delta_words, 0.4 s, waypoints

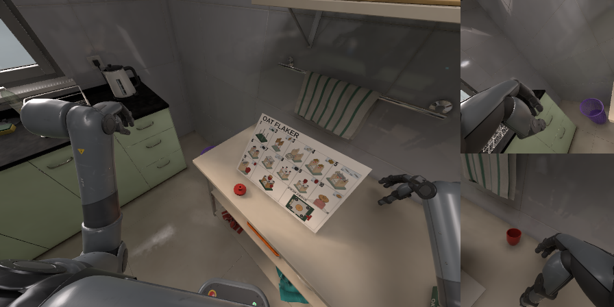R 564 523 297, -27 95 17, 63 4 77, 84, tips 17 -3 124, 28 96 125, 6 97 125, -13 40 66. L -344 331 431, -5 94 34, 9 34 -94, 14, tips 16 -31 123, 25 -62 124, 6 -62 124, -13 -40 66. Base. Camera 648, 0 73 68, 100 0 0

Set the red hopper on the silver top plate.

R right 21 down 26 away 161 tipaway 6 ccw 17 tipleft 4 open 1t500500500i500500500m500501500r500500500 L right 0 open 1t500501500i500500500m500500500r500500500 B500500500
